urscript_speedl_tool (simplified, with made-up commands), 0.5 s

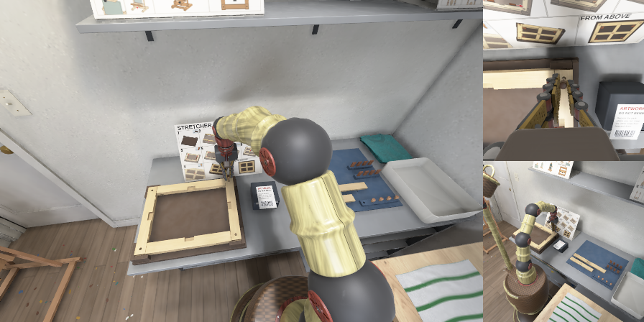R -61 701 535, 0 100 0, 99 0 15, 12. Base. Camera 1614, 0 75 66, 100 0 0

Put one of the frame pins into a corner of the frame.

speedl(in_tool([0.001, 0.003, 0.026, 0.05, 0.01, 0.00]), a=5)
rq_move(254)
set_base([0.000, 0.000, 0.000])
